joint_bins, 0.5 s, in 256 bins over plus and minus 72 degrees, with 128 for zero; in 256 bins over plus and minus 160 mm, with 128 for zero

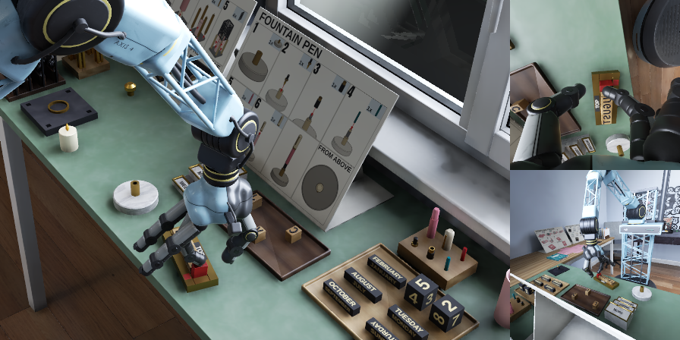R joints 24 49 25 102 -29 39 -141, 710 -63 60, -6 2 -100, -93 37 6, 29, tips 0 -29 176, 30 125 156, 0 23 175, -30 125 156. Torso joints 498. Camera 65 -954 1113, 50 61 -62, 79 -61 4

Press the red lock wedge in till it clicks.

128 128 127 129 127 125 129 48 128 128 128 128 128 128 128 126 127 128 128 128 128
